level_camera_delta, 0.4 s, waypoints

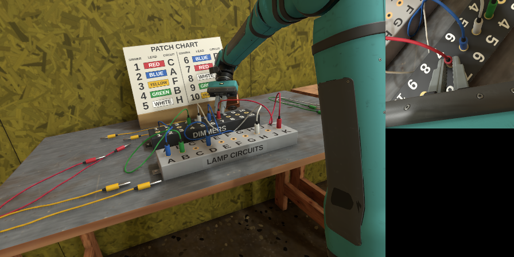R 75 243 767, -26 75 -61, -92 1 39, 12. Camera 312, -4 36 93, 99 11 0

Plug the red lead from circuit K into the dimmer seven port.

R500500500502500500515
